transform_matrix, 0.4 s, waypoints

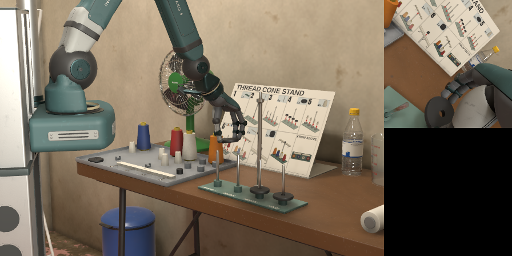R 487 161 907, 6 -11 -99, 87 49 0, 51, tips 15 12 125, 24 77 126, 7 78 125. Base. Camera 114 -1384 1233, 17 97 -19, 99 -17 0
matrix: -0.482 0.874 0.065 0.487 0.867 0.487 -0.108 0.161 -0.126 0.004 -0.992 0.907; gripper: 0.051; thumb: 0.015 0.012 0.125; index: 0.024 0.077 0.126; middle: 0.007 0.078 0.125
base: 0.000 0.000 0.000

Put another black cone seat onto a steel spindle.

matrix: -0.435 0.898 0.066 0.506 0.890 0.440 -0.122 0.129 -0.138 0.006 -0.990 0.881; gripper: 0.036; thumb: 0.015 0.017 0.124; index: 0.024 0.075 0.126; middle: 0.007 0.075 0.125
